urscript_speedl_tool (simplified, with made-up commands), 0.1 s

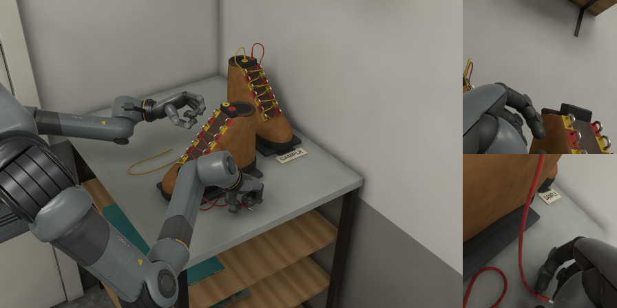R 34 945 1082, -1 100 0, 72 0 70, 6, tips 17 30 107, 25 62 109, 6 44 75, -13 40 67. L -82 787 1267, 79 33 -53, -61 53 -58, 3, tips 17 -32 108, 25 -60 109, 6 -44 75, -13 -40 67. Base. Camera 951, 0 58 81, 100 0 0

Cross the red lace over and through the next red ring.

right: speedl(in_tool([0.007, 0.010, 0.003, 0.00, 0.00, 0.35]), a=5)
right: rq_move(239)
right: set_thumb([0.000, 0.000, 0.000])
right: set_index([0.000, 0.000, 0.000])
right: set_middle([0.000, 0.000, 0.000])
right: set_ring([0.000, 0.000, 0.000])
left: speedl(in_tool([0.000, 0.000, 0.000, 0.00, 0.00, 0.00]), a=5)
left: rq_move(246)
left: set_thumb([0.000, 0.000, 0.000])
left: set_index([0.000, 0.000, 0.000])
left: set_middle([0.000, 0.000, 0.000])
left: set_ring([0.000, 0.000, 0.000])
set_base([0.000, 0.000, 0.00])
